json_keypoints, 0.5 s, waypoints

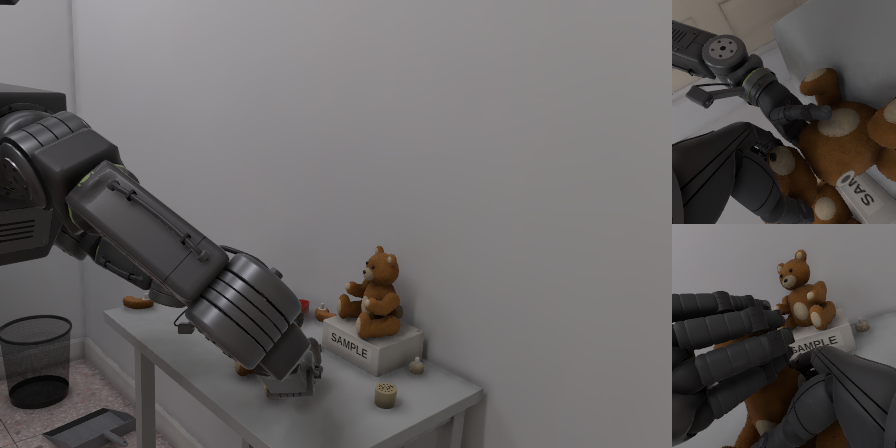R 457 -236 58, 19 89 -40, 98 -21 1, 81, tips 13 -9 104, 17 87 104, 3 88 105, -11 89 102, -23 86 87. L 459 -228 119, 95 -16 -29, 17 98 4, 63, tips 14 -3 105, 18 -79 106, 3 -79 105, -10 -81 102, -24 -78 90. Base. Camera -274 -940 562, 75 61 -25, 65 -76 6
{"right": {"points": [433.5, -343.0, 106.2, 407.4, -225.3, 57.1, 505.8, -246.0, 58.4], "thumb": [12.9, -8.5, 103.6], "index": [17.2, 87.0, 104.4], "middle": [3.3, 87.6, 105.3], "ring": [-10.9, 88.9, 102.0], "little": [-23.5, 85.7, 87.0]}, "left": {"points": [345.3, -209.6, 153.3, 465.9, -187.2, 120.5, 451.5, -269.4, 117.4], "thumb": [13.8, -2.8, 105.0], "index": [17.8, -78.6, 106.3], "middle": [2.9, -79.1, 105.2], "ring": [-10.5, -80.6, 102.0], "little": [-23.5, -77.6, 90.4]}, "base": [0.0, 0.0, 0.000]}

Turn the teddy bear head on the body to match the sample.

{"right": {"points": [427.6, -364.1, 117.3, 401.5, -246.5, 68.3, 499.9, -267.1, 69.6], "thumb": [12.8, -9.4, 103.6], "index": [17.3, 87.1, 104.3], "middle": [3.2, 87.4, 105.3], "ring": [-10.9, 88.1, 102.4], "little": [-23.2, 86.3, 87.1]}, "left": {"points": [345.3, -209.6, 153.2, 464.7, -194.5, 120.1, 452.9, -262.0, 117.6], "thumb": [13.8, -46.8, 95.0], "index": [16.7, -56.0, 106.0], "middle": [4.8, -64.1, 104.2], "ring": [-9.8, -72.6, 103.0], "little": [-23.5, -78.3, 90.5]}}
